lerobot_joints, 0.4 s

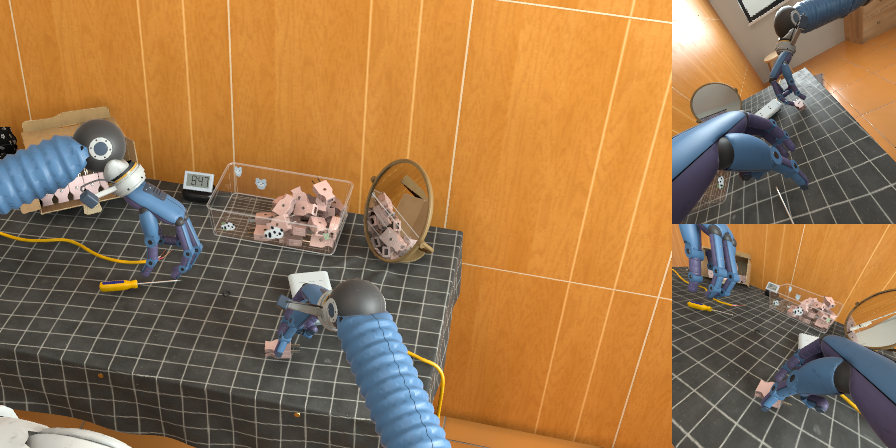R joints 33 52 -28 109 67 -55 30, 700 -283 642, -9 49 -87, 98 19 0, 13, tips 15 19 145, 15 61 142, 6 33 83, -8 23 71. L joints 70 22 -60 86 88 -75 -21, 745 -57 708, -27 -5 -96, -20 98 1, 36, tips 15 -15 144, 24 -67 142, 6 -66 142, -9 -32 71. Torso joints 218. Camera -521 -616 1936, 76 15 -64, 22 -97 3
{"right_j1.pos": 32.7, "right_j2.pos": 52.2, "right_j3.pos": -28.3, "right_j4.pos": 109.1, "right_j5.pos": 67.1, "right_j6.pos": -55.3, "right_j7.pos": 29.9, "right_grip.pos": 11, "right_thumb_x.pos": 14.6, "right_thumb_y.pos": 18.8, "right_thumb_z.pos": 144.7, "right_index_x.pos": 15.2, "right_index_y.pos": 60.8, "right_index_z.pos": 142.2, "right_middle_x.pos": 6.0, "right_middle_y.pos": 32.9, "right_middle_z.pos": 82.8, "right_ring_x.pos": -8.5, "right_ring_y.pos": 23.4, "right_ring_z.pos": 71.2, "left_j1.pos": 70.0, "left_j2.pos": 21.9, "left_j3.pos": -60.5, "left_j4.pos": 85.9, "left_j5.pos": 88.3, "left_j6.pos": -75.1, "left_j7.pos": -20.6, "left_grip.pos": 31, "left_thumb_x.pos": 15.0, "left_thumb_y.pos": -15.3, "left_thumb_z.pos": 144.4, "left_index_x.pos": 24.0, "left_index_y.pos": -67.0, "left_index_z.pos": 142.0, "left_middle_x.pos": 6.2, "left_middle_y.pos": -66.2, "left_middle_z.pos": 141.8, "left_ring_x.pos": -8.8, "left_ring_y.pos": -31.6, "left_ring_z.pos": 70.8, "t1.pos": 217.7}

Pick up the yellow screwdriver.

{"right_j1.pos": 32.7, "right_j2.pos": 52.2, "right_j3.pos": -28.3, "right_j4.pos": 109.2, "right_j5.pos": 67.1, "right_j6.pos": -55.3, "right_j7.pos": 29.9, "right_grip.pos": 15, "right_thumb_x.pos": 11.0, "right_thumb_y.pos": 15.5, "right_thumb_z.pos": 144.3, "right_index_x.pos": 15.0, "right_index_y.pos": 60.8, "right_index_z.pos": 142.2, "right_middle_x.pos": 6.7, "right_middle_y.pos": 34.7, "right_middle_z.pos": 80.9, "right_ring_x.pos": -8.5, "right_ring_y.pos": 24.0, "right_ring_z.pos": 70.4, "left_j1.pos": 71.1, "left_j2.pos": 20.3, "left_j3.pos": -60.4, "left_j4.pos": 80.7, "left_j5.pos": 93.8, "left_j6.pos": -82.5, "left_j7.pos": -40.8, "left_grip.pos": 31, "left_thumb_x.pos": 15.3, "left_thumb_y.pos": -15.5, "left_thumb_z.pos": 144.5, "left_index_x.pos": 24.1, "left_index_y.pos": -67.3, "left_index_z.pos": 142.1, "left_middle_x.pos": 6.2, "left_middle_y.pos": -66.5, "left_middle_z.pos": 141.8, "left_ring_x.pos": -8.8, "left_ring_y.pos": -31.6, "left_ring_z.pos": 71.1, "t1.pos": 217.6}
